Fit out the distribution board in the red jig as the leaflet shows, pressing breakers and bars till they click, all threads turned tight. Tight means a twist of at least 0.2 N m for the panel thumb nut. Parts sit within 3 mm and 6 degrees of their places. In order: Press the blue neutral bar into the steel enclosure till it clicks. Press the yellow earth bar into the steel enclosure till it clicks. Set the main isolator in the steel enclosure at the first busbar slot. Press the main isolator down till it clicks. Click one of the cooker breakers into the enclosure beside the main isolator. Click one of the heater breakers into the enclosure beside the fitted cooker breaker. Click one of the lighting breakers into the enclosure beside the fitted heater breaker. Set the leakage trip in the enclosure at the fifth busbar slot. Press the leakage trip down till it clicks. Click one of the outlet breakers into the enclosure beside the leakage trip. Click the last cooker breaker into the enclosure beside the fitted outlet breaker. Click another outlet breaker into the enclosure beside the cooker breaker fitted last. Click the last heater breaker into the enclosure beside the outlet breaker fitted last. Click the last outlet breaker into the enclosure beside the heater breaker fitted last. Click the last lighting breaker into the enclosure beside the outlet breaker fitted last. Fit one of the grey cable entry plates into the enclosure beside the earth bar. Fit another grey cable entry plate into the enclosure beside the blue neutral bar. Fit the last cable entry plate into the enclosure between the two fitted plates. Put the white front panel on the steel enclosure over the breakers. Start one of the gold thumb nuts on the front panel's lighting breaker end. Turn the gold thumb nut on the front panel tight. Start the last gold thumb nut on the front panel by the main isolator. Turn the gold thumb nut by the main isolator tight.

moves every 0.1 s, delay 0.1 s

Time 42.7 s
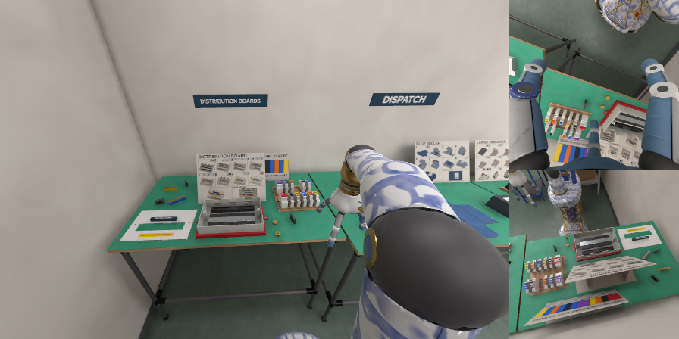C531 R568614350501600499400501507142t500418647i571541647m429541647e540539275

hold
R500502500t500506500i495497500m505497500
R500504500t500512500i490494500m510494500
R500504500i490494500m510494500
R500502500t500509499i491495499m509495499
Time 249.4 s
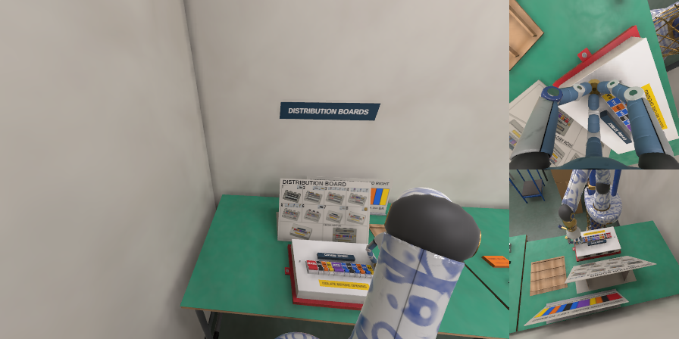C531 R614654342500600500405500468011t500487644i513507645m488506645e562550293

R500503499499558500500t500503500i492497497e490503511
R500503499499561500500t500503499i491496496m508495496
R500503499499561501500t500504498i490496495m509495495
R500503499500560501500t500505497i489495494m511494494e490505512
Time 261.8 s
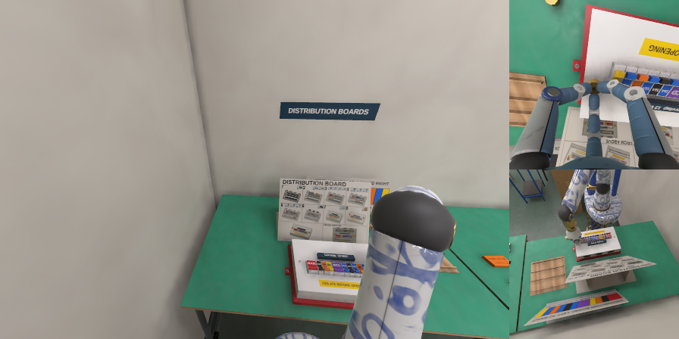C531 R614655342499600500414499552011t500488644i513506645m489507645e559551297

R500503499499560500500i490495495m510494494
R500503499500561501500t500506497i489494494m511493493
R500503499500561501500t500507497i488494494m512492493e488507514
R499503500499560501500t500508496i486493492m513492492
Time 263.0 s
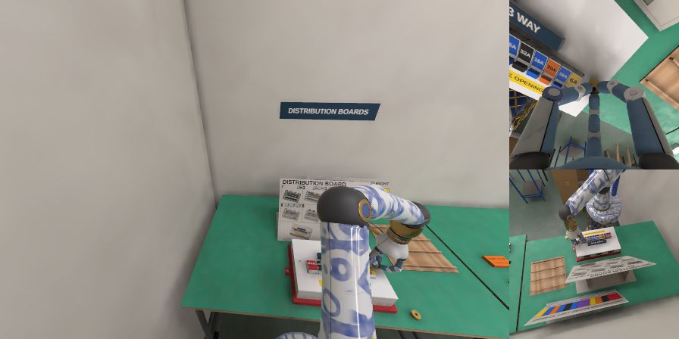C531 R614655341501600499600499491010t500488644i513506645m489507645e543561314

R499505501500561501500e488519518
R499505501499561501500
R499505501499561501500
R499505501499560500500
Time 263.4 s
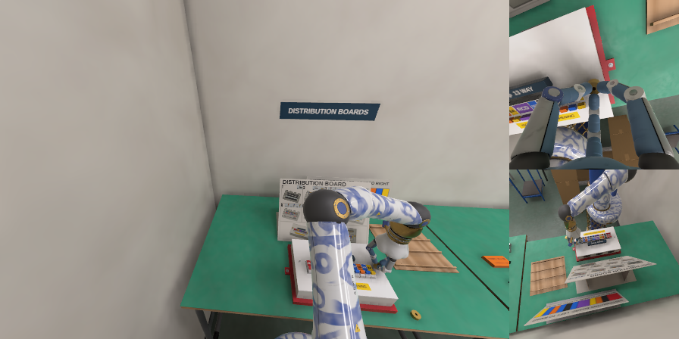C531 R614655341500600499555499416010t500488645i513506645m489507645e539568321

R499505501499560500500e491523516
R499505501499560501500e493524516
R500505501499561501500e495523514
R500505501499557501500e496521512
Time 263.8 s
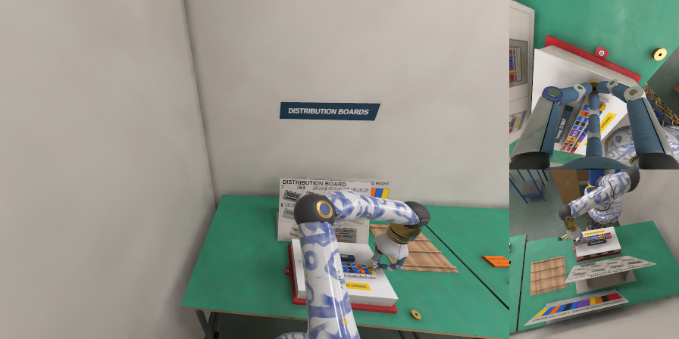C531 R614655341500600499470499405010t500488644i513506645m489506645e535576326

R500503501499536501500t500505498i491496496m509495495
R500502501500509500500t500497500i499500499m501500499
R500501500500478500500t500492502i504504501m494503501
R500500500501454500500t500491503i506504502m493504502
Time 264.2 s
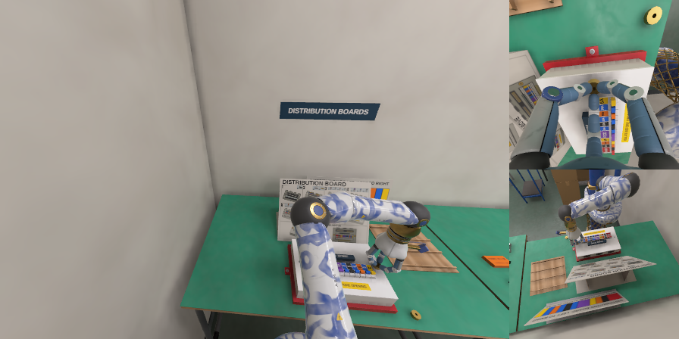C531 R614655341500600499438499421011t500487644i513506645m488506645e534581329

R501500501501443500500t500491503i507505502m493505502e505482489
R500500500501441499500t500497501i505503502
R500499501501441499500i501501501m499501500e505482488
R500499500501440500500t500501500i499499500
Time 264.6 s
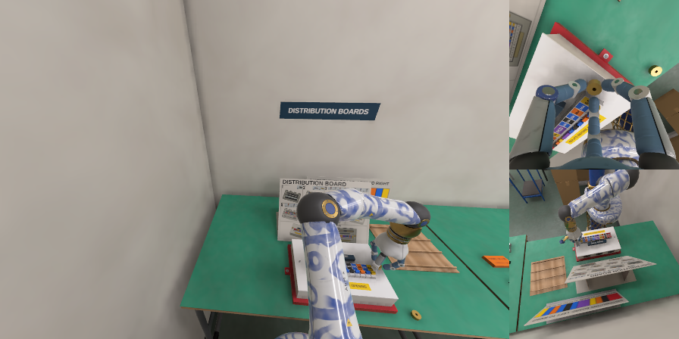C531 R614655341500600499518499402027t500478647i519511647m481511647e537573324

R500499500501440500500
R500499500501441499500e508484486
R500499500501440499500
R500500500500441500500
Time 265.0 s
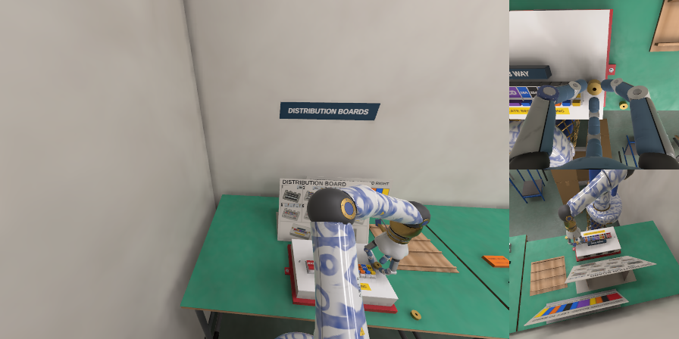C531 R614654341500600499588500453026t500479647i518510647m481511647e540565318

R500499500500441500500
R500499500501441500500e510487486
R500499500501441500500
R500500500501440499500
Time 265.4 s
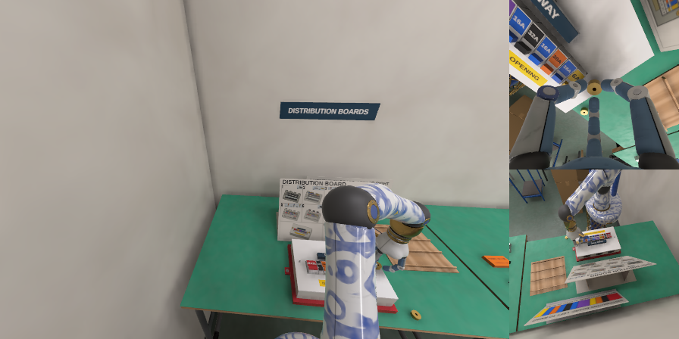C531 R613654341499600499592501540026t500479647i518510647m482511647e545559312

R501500500501441499500
R500499500500441500500e511492488
R500499500500441500500
R500500500500441499500
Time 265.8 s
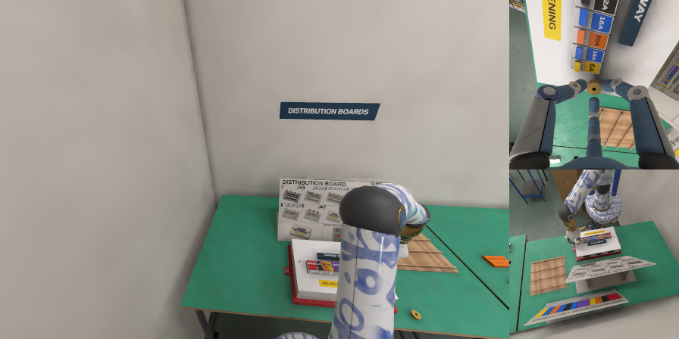C531 R614655341500600499526501597026t500479647i518510647m482511647e550555306

R500500499501442499500
R500499500500441500500
R500499500500440500500e509497491
R500500500500440500500
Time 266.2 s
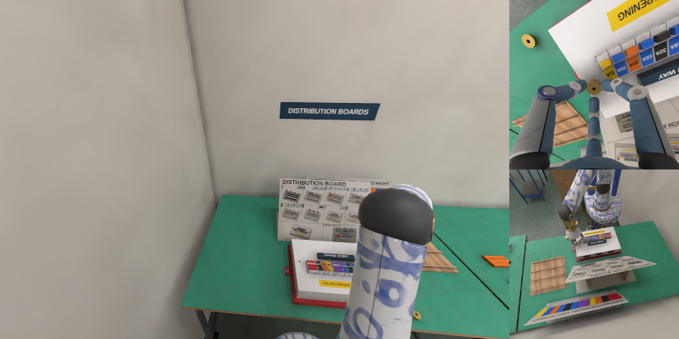C531 R614655341500600499441501581026t500479647i518510647m482511647e555552300

R500501500500441500500
R501502500501441500500t500504500i497499500m503499500
R500502500501441499500t500506500i495497500m505497500
R500502499500445499500t500506500
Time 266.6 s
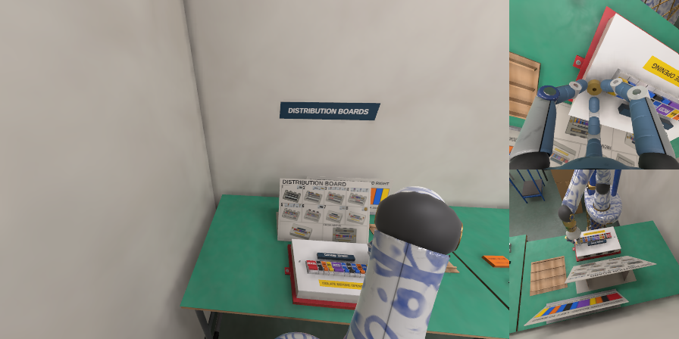C531 R614655341499600500400499504023t500481647i517510647m483510647e560550296

R500501499500466500500t500501500i495497500m505497500
R500501500500488500500t500504498i497497498m505498498
Rt500507496i493495495m509497495
Ri494495496
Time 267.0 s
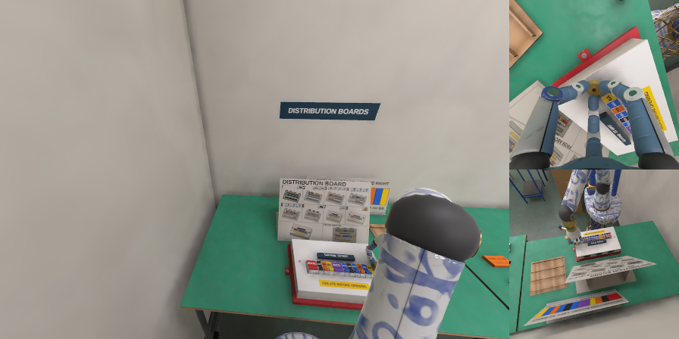C531 R614655341500600499407500462018t500484647i514509647m484508647e562550293

R500502500500505500500
R500502500500526501500m507498497e494502507
R500503500500548501500i494497497m506497498
R499503500499559501500t500503499i493497496m506496497
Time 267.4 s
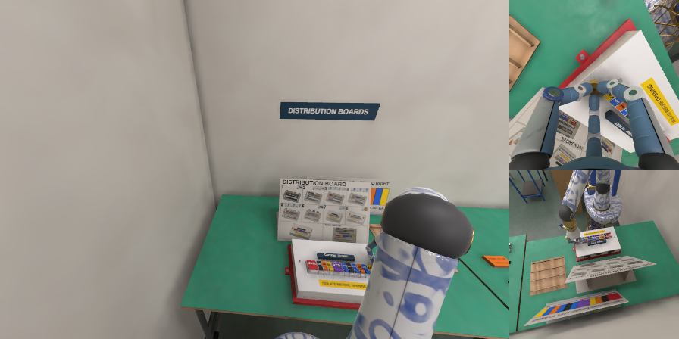C531 R614655341500600500401500487011t500488644i513507645m488508645e561550295

R499503500499561501500t500504499i492496496m507495497
R499503500499561501500t500505498i491496496m508495496
R499503500499561501500t500506498i490495495m509494495e488505513
R499504500499562501500t500507497i489494494m510494494
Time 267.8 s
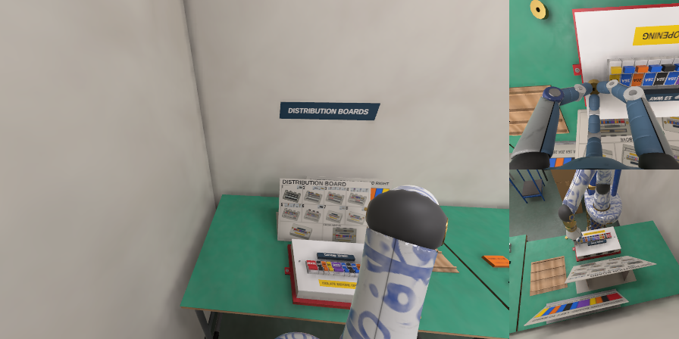C531 R614655342499600499427500568011t500488645i512506645m488507645e558551298

R498504500499562501500i488494493m511493493
R498504500499561501500t500508496i487493493m512492493
R498504501500560501500t500509496i486493492m513492492e487508515
R498504501500560501500e486510517
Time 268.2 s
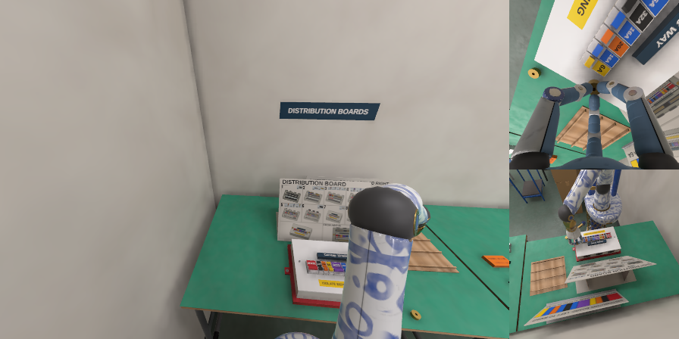C531 R614655341499600499509501600010t500489645i512506645m488508645e553553303

R498504501499561501500
R499505502499561501500
R499505502499561501500
R499505502499560501500e487514517
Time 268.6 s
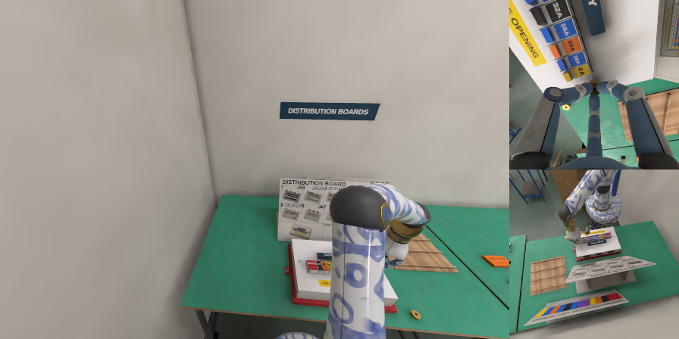C531 R614655342499600500583501555010t500489645i512506645m488508645e548557310

R499505502500561501500e486516518
R499505502500561500500e487517518
R499505502499561501500e488518517
R499505502499560501500e489519517
